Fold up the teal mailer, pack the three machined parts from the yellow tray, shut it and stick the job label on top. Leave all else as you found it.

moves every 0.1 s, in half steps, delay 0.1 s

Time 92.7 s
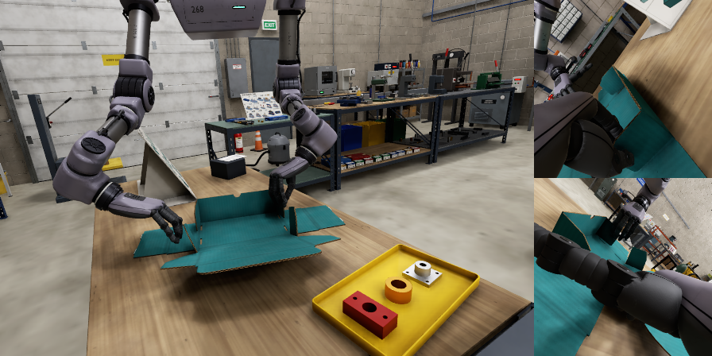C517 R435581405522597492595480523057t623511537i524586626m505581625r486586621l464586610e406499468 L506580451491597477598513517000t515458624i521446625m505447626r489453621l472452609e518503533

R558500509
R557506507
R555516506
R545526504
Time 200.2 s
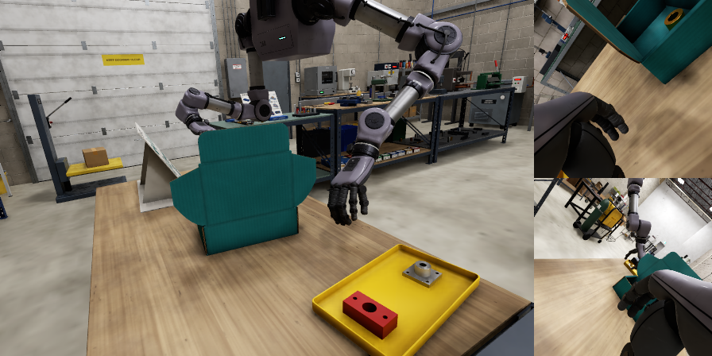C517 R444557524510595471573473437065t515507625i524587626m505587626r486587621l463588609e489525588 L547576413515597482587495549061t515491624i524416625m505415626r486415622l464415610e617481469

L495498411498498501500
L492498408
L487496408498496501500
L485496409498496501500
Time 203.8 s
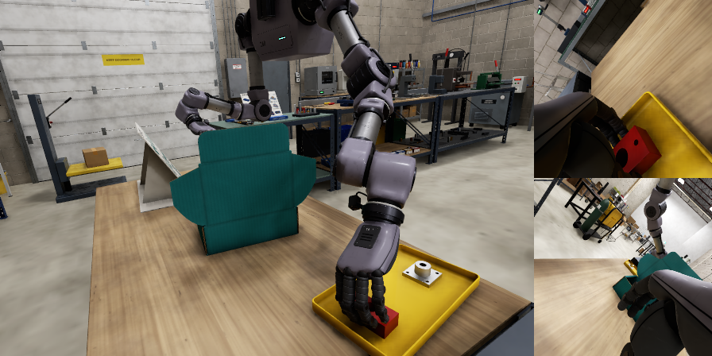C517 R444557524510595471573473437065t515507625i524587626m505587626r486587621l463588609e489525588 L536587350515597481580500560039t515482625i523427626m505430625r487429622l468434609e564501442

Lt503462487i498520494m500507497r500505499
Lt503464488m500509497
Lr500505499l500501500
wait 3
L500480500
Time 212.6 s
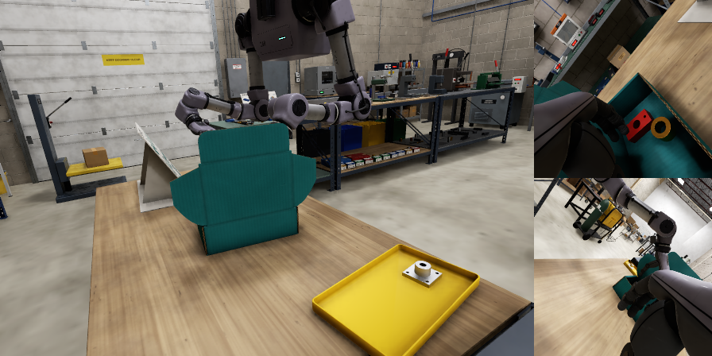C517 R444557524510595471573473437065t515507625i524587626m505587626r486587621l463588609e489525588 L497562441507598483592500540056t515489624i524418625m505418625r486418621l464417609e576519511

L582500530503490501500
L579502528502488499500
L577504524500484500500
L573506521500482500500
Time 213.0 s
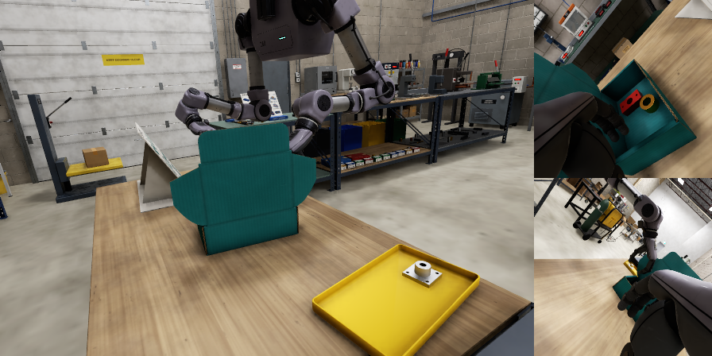C517 R444557524510595471573473437065t515507625i524587626m505587626r486587621l463588609e489525588 L516562448508599485588500548056t515489624i524418625m505418625r486418621l464417609e596508516

L571508516500480500500
L564510508500478500500
L555512493500480500500
L548516476499480498500
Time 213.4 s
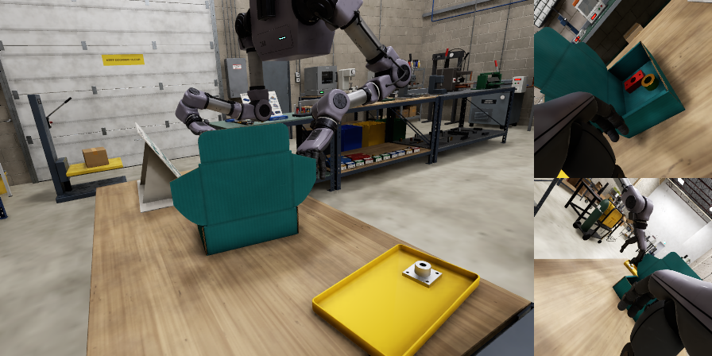C517 R444557524510595471573473437065t515507625i524587626m505587626r486587621l463588609e489525588 L531564452510599486580500560056t515489624i524418625m505418625r486418621l464417609e609496519

L550520457499478498500
L552522443500480500500
L554522433500480500500
L550518426500480500500
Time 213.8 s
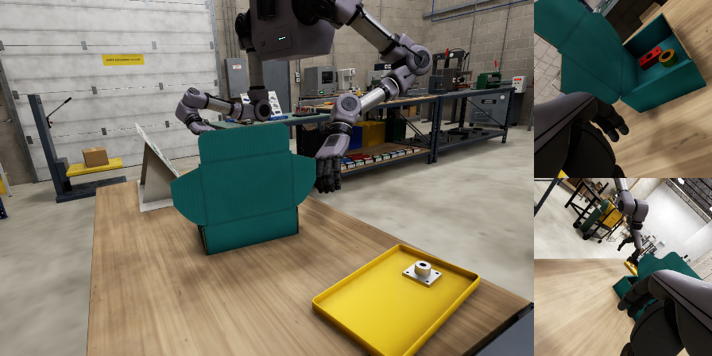C517 R444557525510595471573473437065t515507625i524587626m505587626r486587621l463588609e489525588 L542568444512599488570500572056t515489624i524418625m505418625r486418621l464417609e619488503

L545512426500480500500
L540506424500480500500
L536502424499480498500
L535500422499482498500
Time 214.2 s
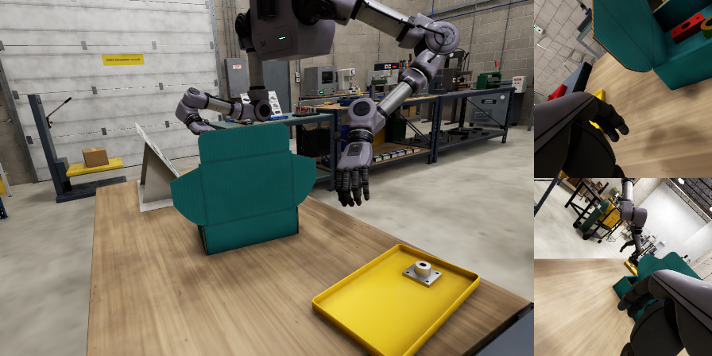C517 R444557524510595471573473437065t515507625i524587626m505587626r486587621l463588609e489525588 L553571428514599491558500581056t515489624i524418625m505418625r486418621l464417609e623477479

L534500420500482500500
L532500417498482501500
L529502416498484501500
L528502412499484498500
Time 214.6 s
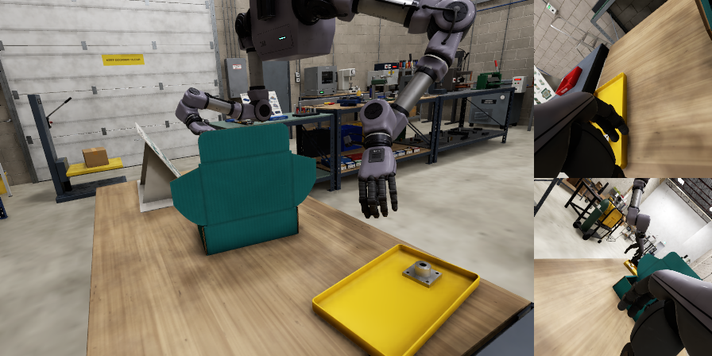C517 R444557524510595471573473437065t515507625i524587626m505587626r486587621l463588609e489525588 L561571408515599492545500589056t515489624i524418625m505418625r486418621l464417609e618466457

L526500409499484498500
L522498406500484500500
L519498405500484500500
L516500402497486499500
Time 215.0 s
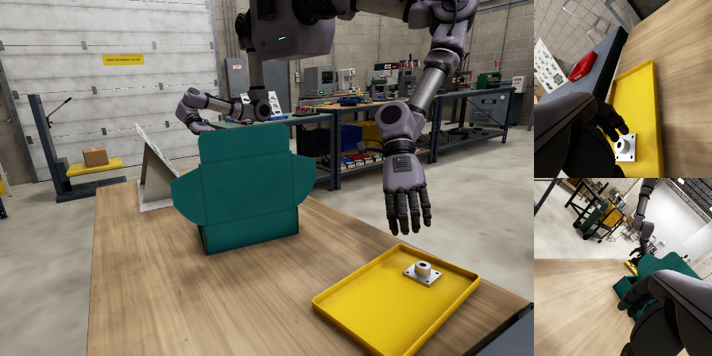C517 R444557524510595471573473437065t515507625i524587626m505587626r486587621l463588609e489525588 L567571391516599495535499594056t515489624i524418625m505418625r486418621l464417609e614466451

L511502423497490499500
L504502464
hold
hold
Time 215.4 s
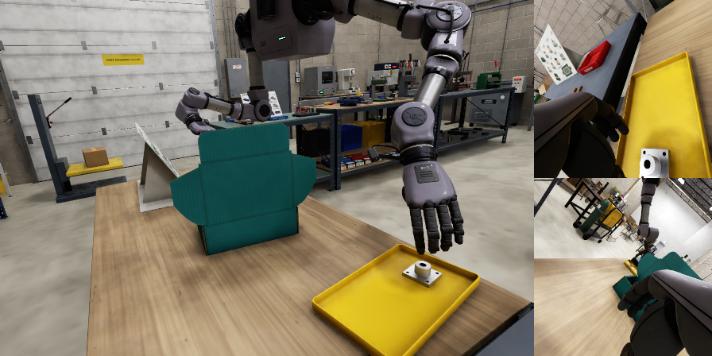C517 R444557524510595471573473437065t515507625i524587626m505587626r486587621l463588609e489525588 L570571375516599495528500596056t515489624i524418625m505418625r486418621l464417609e611473450

L498500501
L501514497
L504540496500498500500
L504558498
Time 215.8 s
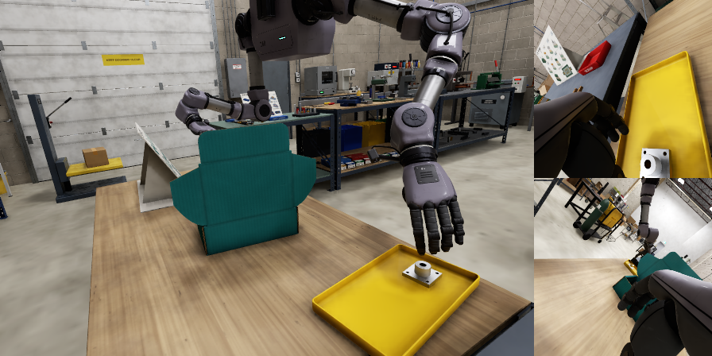C517 R444557524510595471573473437065t515507625i524587626m505587626r486587621l463588609e489525588 L570572375517598495528500596056t515489624i524418625m505418625r486418621l464417609e610475452

L500562500
L499546498
L498522501
L500504500
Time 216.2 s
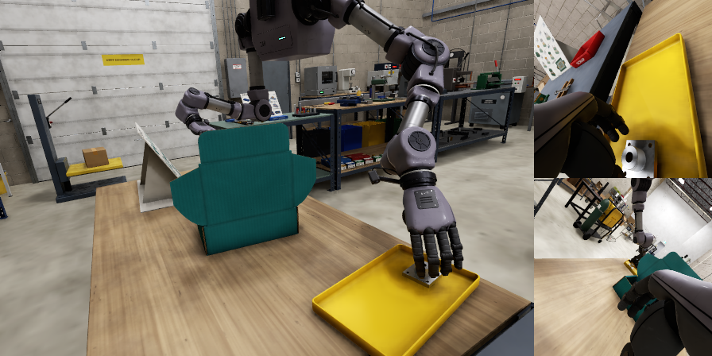C517 R444557524510595471573473437065t515507625i524587626m505587626r486587621l463588609e489525588 L570584375516599496527500596056t515489624i524418625m505418625r486418621l464417609e604491459

hold
hold
L498506501t500495500i500503500m500503500r500503500l501503500
L500510500t500494500i500505500m500505500r500505500l501504500
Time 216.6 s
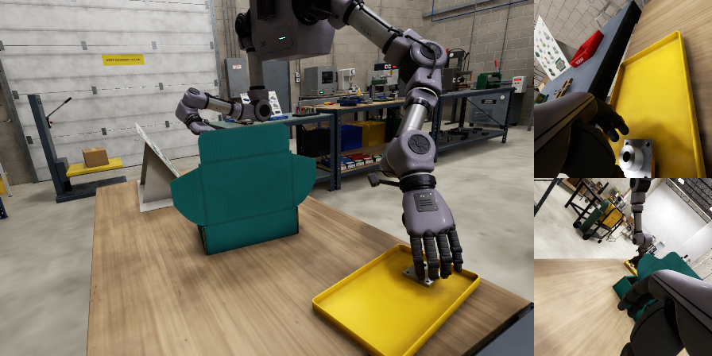C517 R444557524510595471573473437065t515507625i524587626m505587626r486587621l463588609e489525588 L570584375517598495527500596056t515489624i524418625m505418625r486418621l464417609e603492460

L500508500t500494500l501504500
Lt500495500i500505500m500505500r500505500l501504500
Lt500496500i500505500m500505500r500505500l501504500
Lt500496500i500505500m500505500r500505500l501504500
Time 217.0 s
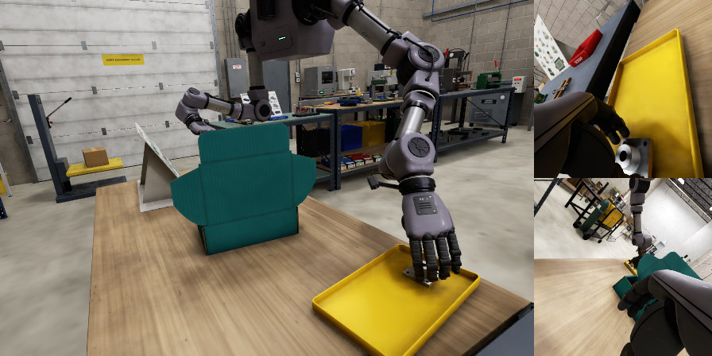C517 R444557524510595471573473437065t515507625i524587626m505587626r486587621l463588609e489525588 L570586375517599495527500596045t515483624i523423625m505423625r486423622l465422609e602493460

Lt500496500i500505500m500505500r500505500l501504500
Lt500496500i500505500m500505500r500505500l501504500
Lt500496500i500505500m500505500r500505500l501504500
Lt500496500i500505500m500505500r500505500l501504500
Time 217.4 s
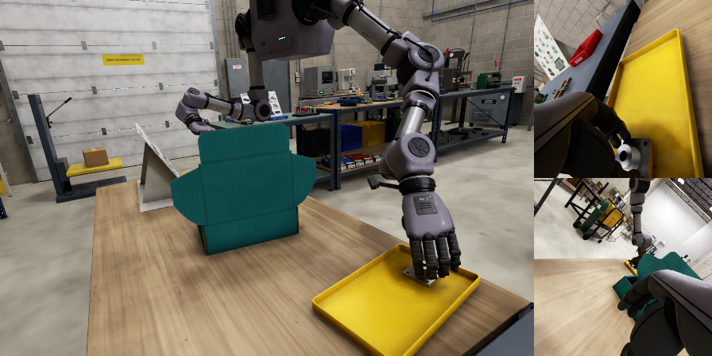C517 R444557524510595471573473437065t515507625i524587626m505587626r486587621l463588609e489525588 L570586375517599495527500596034t515478624i523429625m505429625r487429622l466427609e602493460

Lt500496500i500505500m500505500r500505500l501505500
Lt500496500i500505500m500505500r500505500l501505500
Lt500496500i500505500m500505500r500505500l501505500
Lt500501500i500505500m500501500r500505500l501505500
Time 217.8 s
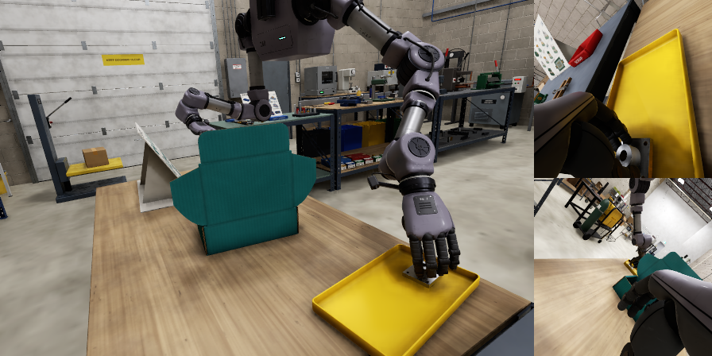C517 R444557524510595471573473437065t515507625i524587626m505587626r486587621l463588609e489525588 L570586375517598495527500596024t515474625i522436625m505435625r488436622l468433610e602493460

Lt500494498i500503499m500502499r500505500l501506500
Lt502480494i499509497m500505498l501505500
Lt503467488i499514495m500508497
Lt503475492i499512496m500507497
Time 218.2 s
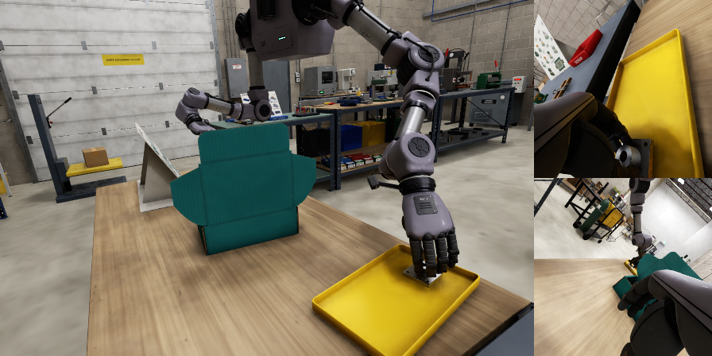C517 R444557524510595471573473437065t515507625i524587626m505587626r486587621l463588609e489525588 L570586375517598495527500596021t515473624i522437625m505436625r488441622l469439610e602493460

L500498500i499513495m500508497r500501500l500501500
L500482500i499514495m500509496
L500460500t504476492
L501440497m500510496
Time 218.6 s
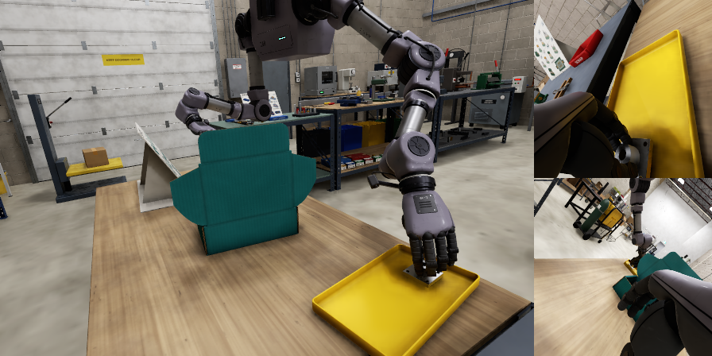C517 R444557525510595471573473437065t515507625i524587626m505587626r486587621l463588609e489525588 L570584375517599495527500596020t514471624i522437625m505436626r488442622l469441609e603492460

L500432500t504472489i499516494
L496452511500502500500t505469487i499518493m500511495
L495482521500504500500t505468487i498519493
L490496538503506501500
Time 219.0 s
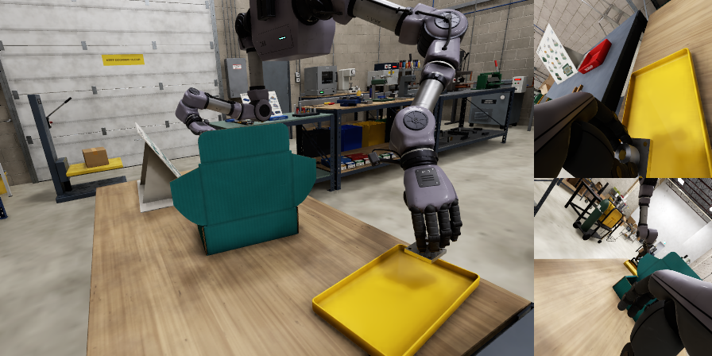C517 R444557524510595471573473437065t515507625i524587626m505587626r486587621l463588609e489525588 L570572375517598494528501596019t514470624i522437625m505436625r488442622l469441609e610475452

L486498552503508501500m500512496
L484496566500512500500
L481498579500514500500
L477500588500514500500
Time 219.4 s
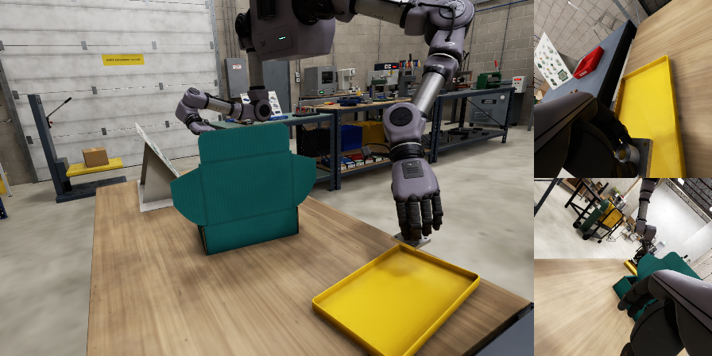C517 R444557524510595471573473437065t515507625i524587626m505587626r486587621l463588609e489525588 L566571388516598493535500594019t514470624i522437625m505435626r488442622l469441609e615468452

L473500594500516500500
L472500599503518501500
L470498600503518501500
L468498597502518499500
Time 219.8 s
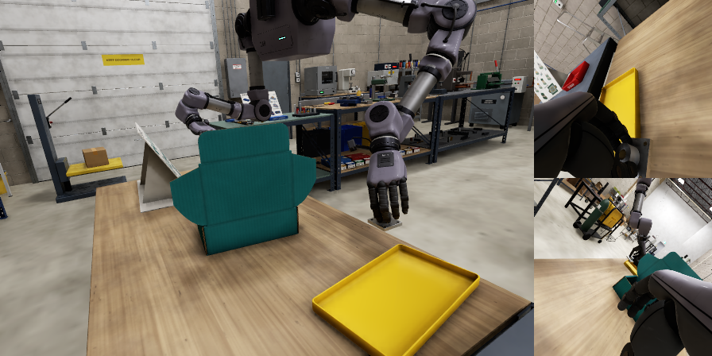C517 R444557524510595471573473437065t515507625i524587626m505587626r486587621l463588609e489525588 L560571409515598492547500589019t514470624i522437625m505435626r488442622l469441609e620470463

L465500596500520500500t506469487m500513494
L464498588501520502500
L464496581503518501500
L461490578502518499500
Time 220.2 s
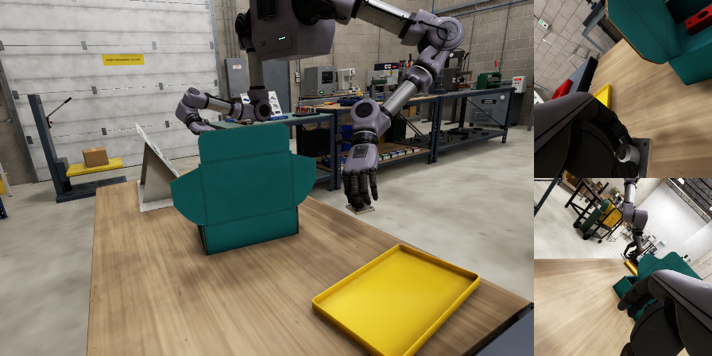C517 R444557525510595471573473437065t515507625i524587626m505587626r486587621l463588609e489525588 L553571427514598489557500582019t515470624i522437625m505436626r488442622l469441609e622477478

L455486574500518500500
L448482571501520502500
L445478568501522502500
L446478556500522500500
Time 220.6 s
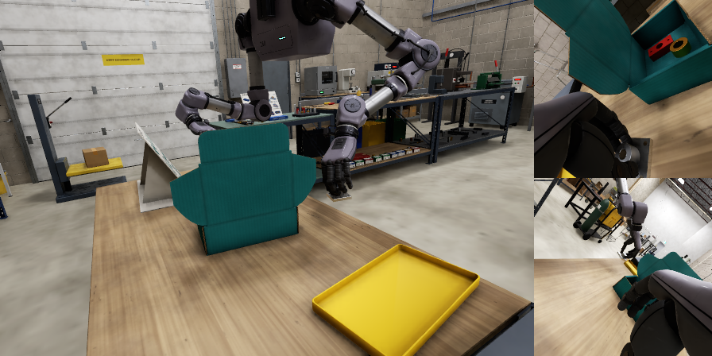C517 R444557524510595471573473437065t515507625i524587626m505587626r486587621l463588609e489525588 L542567445512598488570500572019t515470624i522437625m505436625r488442622l469441609e617490508

L447480542500522500500
L450486521502522499500
L446490505502522499500
L436492492501520502500
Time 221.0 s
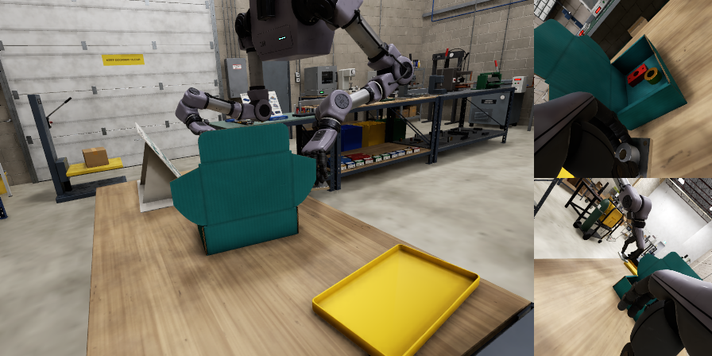C517 R444557525510595471573473437065t515507625i524587626m505587626r486587621l463588609e489525588 L531564452511598486579500561019t515470624i522437625m505436625r488442622l469441609e609496519

L426492486501520502500
L426492477500518500500
L427494472500516500500
L429500466500516500500
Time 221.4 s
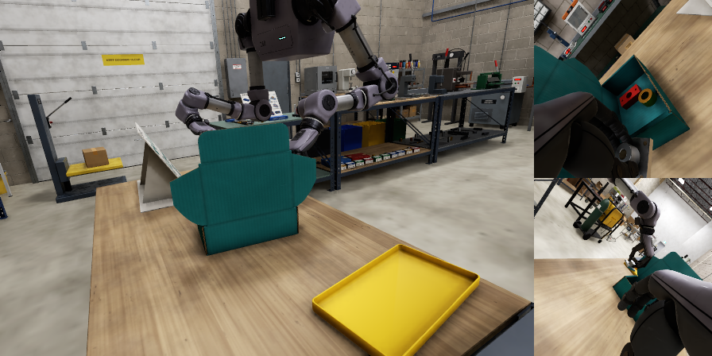C517 R444557524510595471573473437065t515507625i524587626m505587626r486587621l463588609e489525588 L514562448508598484588500547019t515470624i522437625m505436625r488442622l469441609e593511516

L427504461500514500500
L427506458500512500500
L430508459500510500500
L445512467500508500500
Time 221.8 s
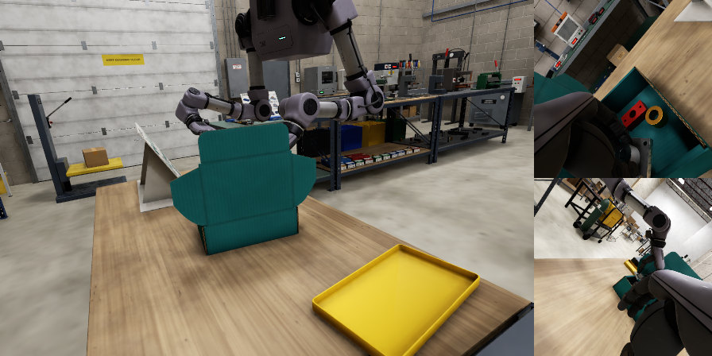C517 R444557524510595471573473437065t515507625i524587626m505587626r486587621l463588609e489525588 L500563440507598484592500539019t515470624i522437625m505436625r488442622l469441609e581518508

L461518475501506502500
L483534488
L496552497
L501568502
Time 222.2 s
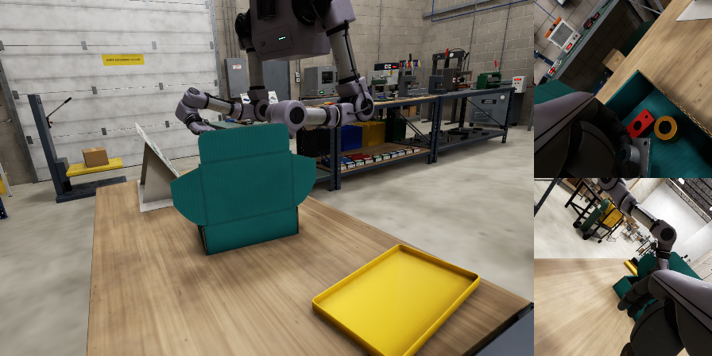C517 R444557524510595471573473437065t515507625i524587626m505587626r486587621l463588609e489525588 L491568435506599484594500534019t515470624i522437626m505436625r488442622l469441609e572521502

L500574500
L500564500
L500548500
L500526500
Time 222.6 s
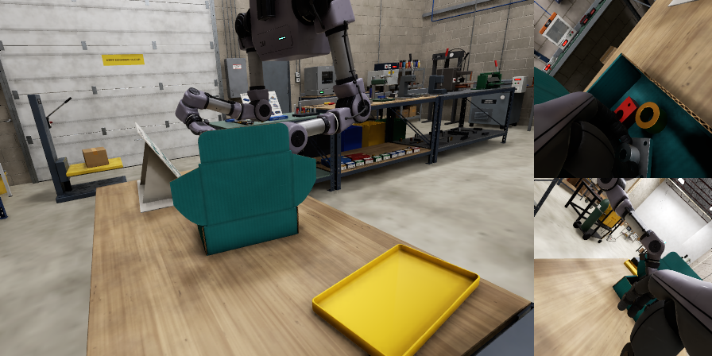C517 R444557524510595471573473437065t515507625i524587626m505587626r486587621l463588609e489525588 L491582435506599484594500534019t515470624i522437626m505436625r488442622l469441609e570522503

Lt504469487i498520492
L500500500
hold
R497498499t500497500i500502500m500502500r500502500 Lt503476492i499515495m500510496
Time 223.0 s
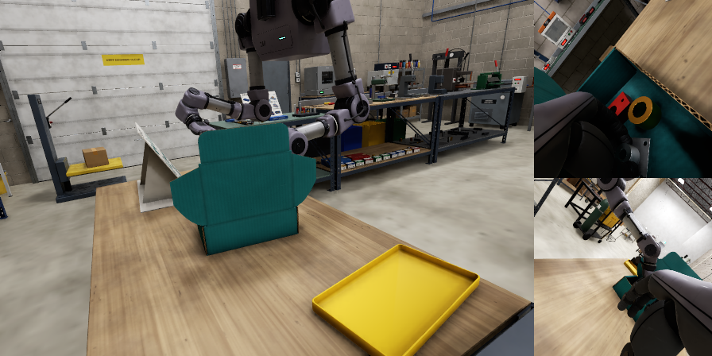C517 R444557524510595471573473437065t515507625i524587626m505587626r486587621l463588609e489525588 L491586435506599484594500534019t515470624i522437625m505436625r488442622l469441609e569522503

R487488497499500498500t500494500i501506500m500506500r500506500l499504499 Lt501492498i500505499m500503499
R475478495498502496500t500491500i501509500m500509500r499509500l498507497 Lt501500500i500499500m500499500
R469474496498502496500t500489500i501511500m500511500r499510500l498508497 Lt501500500r500499500l500499500
R470472493498502496500t500489499i501511499m500511499r499511500l498509496 L500496500t501500500i500499500m500499500r500498500l500498500
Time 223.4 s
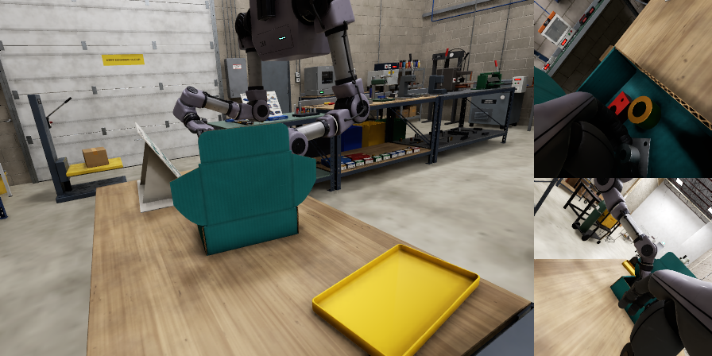C517 R442555524511595470572472436075t515502625i525592626m505592626r485592621l463591608e486525589 L491586435506599484594500534021t515472624i522436626m505435626r488442622l469441609e569522503

R470474493498502496500t500490498m500511499l498508496 L500478500t500500499i500499500
R470474493498502496500i501506499r499506500 L500458500t500502500i500497500m500497500r500496500l499496500
R470474495497502495500t500496499m500504500r500504500 L500442500501502502500t500506499i501494499m500494499r499491500l499493500
R470474495 L502434499502504504500t500509500i501491499m500491499r499491500l498490500
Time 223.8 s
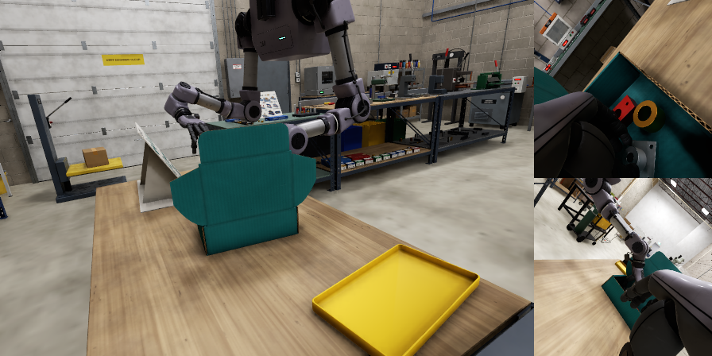C517 R435549522513594469570469436096t515490623i526604625m505605625r484603622l461600605e477524590 L491581435505599484594501534024t515473624i522434626m505433626r488440622l469439610e570522503

R471474492496502497500 L502436499501506506500t500510500i501490500m500490500r499487500l497485500
R470472493496502497500 L502438499503508510500t500511500i501489500m500489500r499489500l497486500
R470474493498502496500 L500450509503510514500t500511500i501489500m500489500r499488500l497486500
R470474493498502496500 L500462518505514518500t500511500i501489500m500489500r499486500l498488500
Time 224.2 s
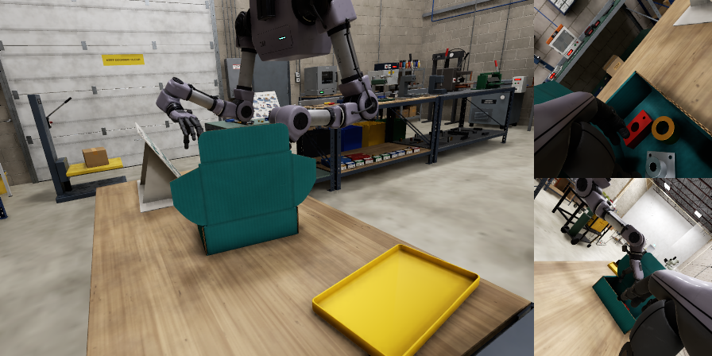C517 R429543521516593467568466436096t515488623i526606624m505607625r484606622l461600605e468523591 L491567435500599485595505530046t515483624i523423625m505422625r487426622l466423610e577520499

R470474495498502496500 L496470531505518524500t500511500i501489500m500489500r499485500l498490499
R470472495498502496500 L494472541507520528500t500512500i501489500m500489500r499486500l498491498
R470474495496502496500 L494480550507522528500t500512500i501489500m500489500r499488500l498491497
R470474493 L493488553505522529500t500512500i501490500m500489500r499489500l498492496
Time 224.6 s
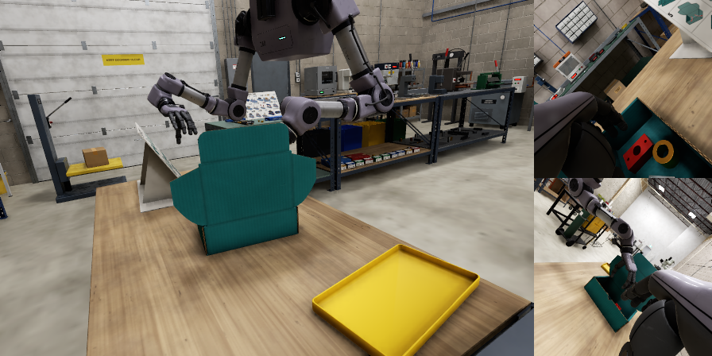C517 R421536519518592465566463435096t515488623i526606624m505607625r484606622l461600604e458520591 L489559443479597490596523517077t515499624i525407625m505406625r485407622l463408608e590514497

R470474493498502496500 L491498554506520526500t500511499i501490499m500489500r499489500l498493496
R474476493498502496500 L490502556505518524500r499492500l499494497
R483484497 L488504564505518524500
L489508571507518523500
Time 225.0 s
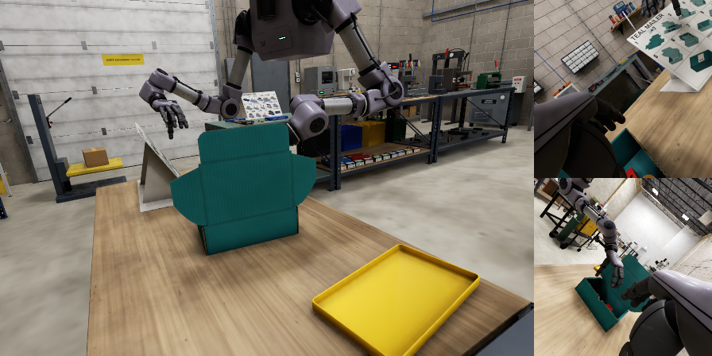C517 R415531517520591464565460435096t515488623i526606624m505607625r484606622l461600604e452518590 L486558455460592497592540504096t515511623i526395624m505394625r484395622l461399604e595511500

R500500500 L488510573507518523500i500499500
L486510574507516523500
L485512577505518524500
L486514579505518524500
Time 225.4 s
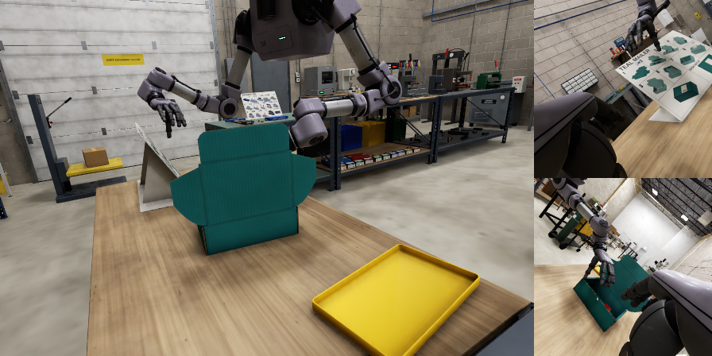C517 R415531517520591464564460435096t515488623i526606624m505607625r484606622l461600604e452518590 L483559470447584505584554495096t515512623i526394624m505394625r484394622l460398603e595511506

L486516579505520524500
L486522579505520524500
L484526580506522526500
L484532584507522528500
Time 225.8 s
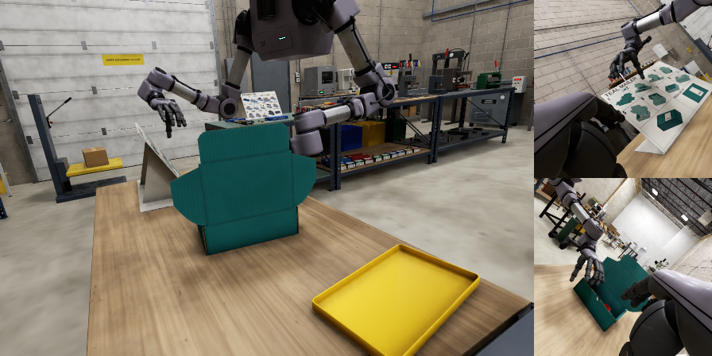C517 R415531517520591464564460435096t515488623i526606624m505607625r484606622l461600604e452518590 L479562487434574515572568486096t515512623i526394624m505394625r484394622l460398603e592512511

L483536582507522528500
L483534578508520525500
L488522548505512515500
hold
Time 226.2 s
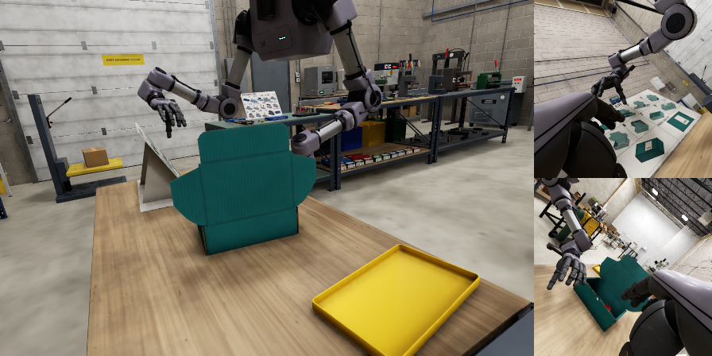C517 R415531517520591464565460435096t515488623i526606624m505607625r484606622l461600604e452518590 L475568505424558529554581480096t515512623i526394624m505394625r484394622l460398603e582516516

hold
L500502500
hold
hold
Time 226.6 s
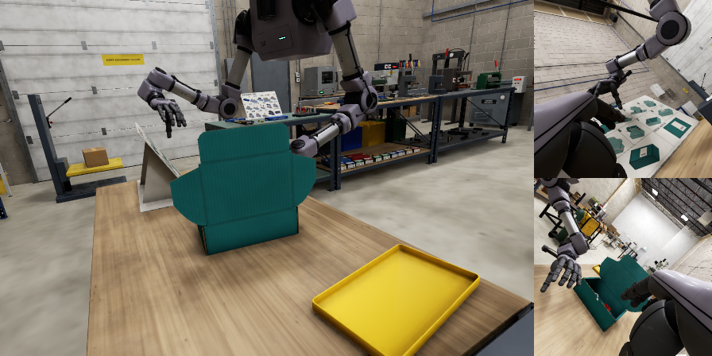C517 R415531517520591463564460435096t515488623i526606624m505607625r484606622l461601604e452518590 L474569507423556531552583479096t515512623i526394624m505394625r484394622l460398603e580517516

R500496500 L500496500
R500484500e500484500 L500484500e499484498
R500468500e500466500 L500468500e499466498
R500454500e500456500 L500454500e500456500
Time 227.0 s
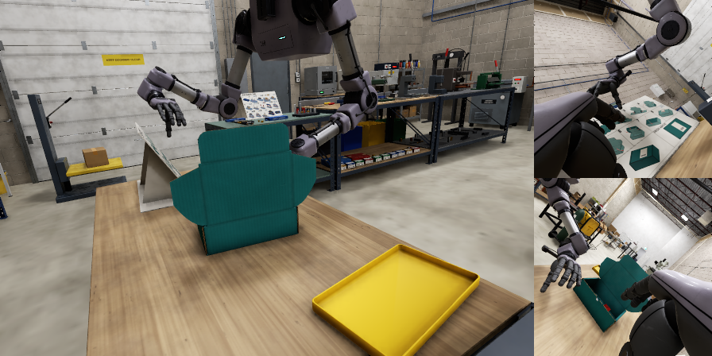C517 R415529517520591464564460435096t515488623i526606624m505607625r484606622l461601604e452516590 L474568507423556531552583479096t515512623i526394624m505394625r484394622l460398603e580515516

R500446500e496456502 L500446500e504454503
R500452500e498458501 L500452500e503458501
R500458500e500458500 L500458500e500460500
R500460500e500458500 L500458500e499460498
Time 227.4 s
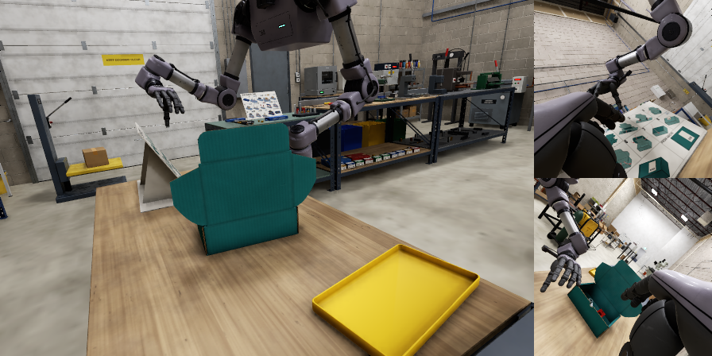C517 R415517517520591464564460435096t515488623i526606624m505607625r484606622l461601604e451505591 L474556507423556531552583479096t515512623i526394624m505394625r484394622l460398603e581503517

R500462500e500460500 L500462500e499460498
R500470500e504460498 L500470500e496462496
R500486500e504474500 L500486500e493476495
hold
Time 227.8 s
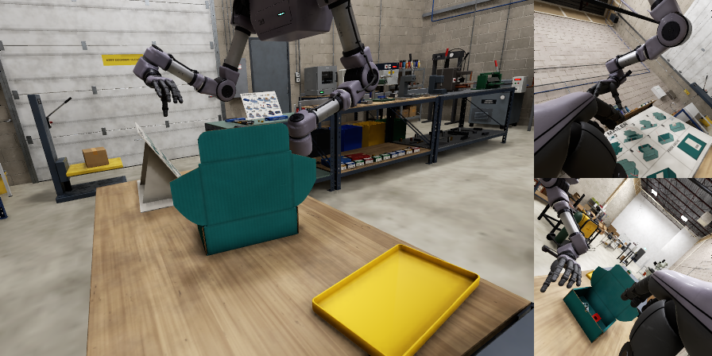C517 R415510517520591464565460435096t515488623i526606624m505607625r484606622l461601604e452497590 L474549507423556531552583479096t515512623i526394624m505394625r484394622l460398603e580496516

hold
hold
hold
hold
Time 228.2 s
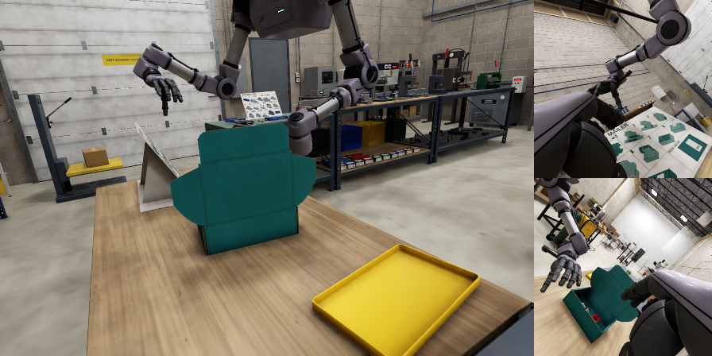C517 R415510517520591463564460435096t515488623i526606624m505607625r484606622l461601604e452497590 L474549507423556531552583479096t515512623i526394624m505394625r484394622l460398603e580496516

B501499504
B504497511
B507495520
B510492529
B513490537
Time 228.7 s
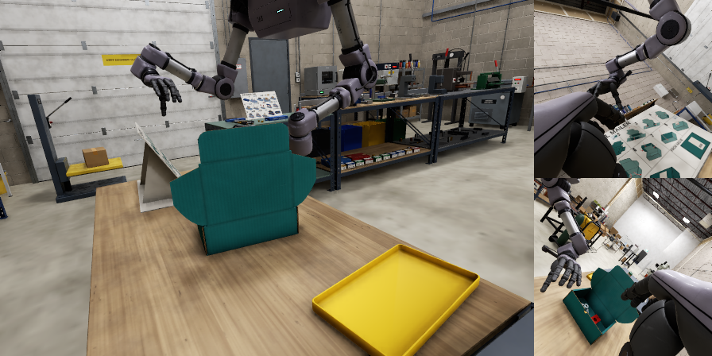C517 R414510513522591464567460438096t515488623i526606624m505607625r484606622l461601604e446497586 L473549505422556527553583482096t515512623i526394624m505394625r484394622l460398603e579496519

B516488545
R499498498 B518487551
B520485558
B522484563
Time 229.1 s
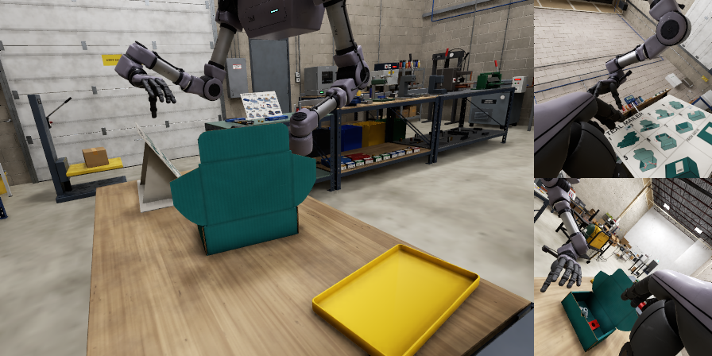C517 R412510497526591468575460448096t515488623i526606624m505607625r484606622l461601604e432497574 L472549498419556516555583489096t515512623i526394624m505394625r484394622l460398603e573496528

B525483569
B526482573
B527481577
B528481579
